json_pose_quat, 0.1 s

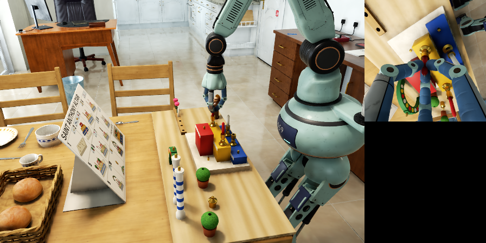R 343 -75 170, 1 0 -100, -49 87 0, 5, tips 0 -12 146, 9 5 146, -8 5 146. Base. Camera 636 922 663, -15 -87 -47, -98 18 -2
{"arm": {"position": [0.343, -0.075, 0.170], "rotation": [0.003, -0.255, 0.967, -0.001], "gripper": 0.005, "thumb": [0.000, -0.012, 0.146], "index": [0.009, 0.005, 0.146], "middle": [-0.008, 0.005, 0.146]}, "base": [0.000, 0.000, 0.000]}

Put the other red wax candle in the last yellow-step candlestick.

{"arm": {"position": [0.343, -0.075, 0.168], "rotation": [0.003, -0.255, 0.967, 0.000], "gripper": 0.010, "thumb": [0.000, -0.015, 0.146], "index": [0.012, 0.006, 0.146], "middle": [-0.011, 0.006, 0.147]}}
